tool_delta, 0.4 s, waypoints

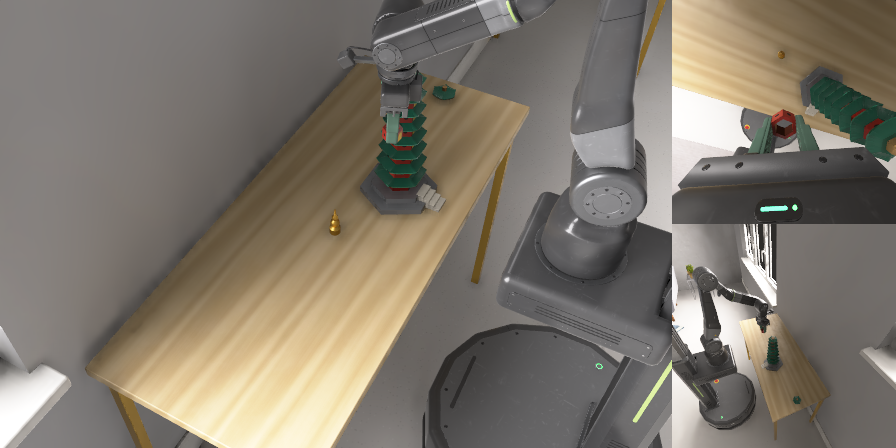R 103 861 1015, 0 100 0, 9 0 100, 31. Base. Camera 1852, 0 74 67, 100 0 0

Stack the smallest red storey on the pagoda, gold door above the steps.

R484582439499501493492
